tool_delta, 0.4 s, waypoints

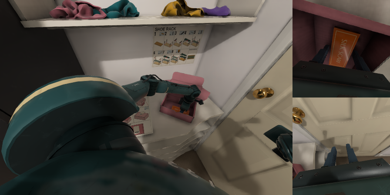R 476 334 133, 74 61 29, 36 0 -93, 30. L 262 568 482, -10 99 12, -44 6 -89, 72. Base. Head 55 42. Camera 1350, 0 67 74, 100 0 0

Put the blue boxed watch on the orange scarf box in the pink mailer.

L473504431498501497500 B500500500 E499500
